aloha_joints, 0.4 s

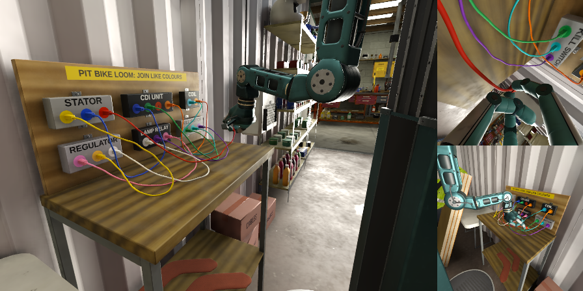R joints 38 -5 108 -4 -93 20, 362 -279 95, 40 -66 -63, 33 -54 78, 21, tips 0 30 106, 11 6 150, -12 7 151. Torso joints 830. Base. Camera 203 560 267, 25 -93 -27, -97 -25 -2
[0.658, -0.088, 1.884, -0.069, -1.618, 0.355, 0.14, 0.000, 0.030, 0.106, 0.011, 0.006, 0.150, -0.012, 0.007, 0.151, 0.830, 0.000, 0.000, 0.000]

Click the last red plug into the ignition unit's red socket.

[0.494, -0.030, 2.049, -0.034, -1.833, 0.147, 0.04, 0.000, 0.030, 0.106, -0.005, -0.003, 0.140, 0.005, -0.004, 0.140, 0.830, 0.000, 0.000, 0.000]
